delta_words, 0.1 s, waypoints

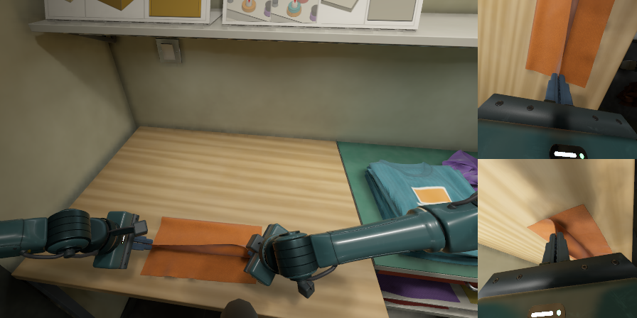R 37 538 289, -26 84 47, -53 29 -80, 2. L -229 533 308, 29 87 39, -7 43 -90, 2. Base. Head 0 40. Camera 1393, 0 64 77, 100 0 0

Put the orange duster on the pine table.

R left 3 down 21 near 23 tipaway 1 ccw 1 tipright 1 close 2 L left 3 down 22 near 24 tipaway 2 close 1 B500501500 E500500
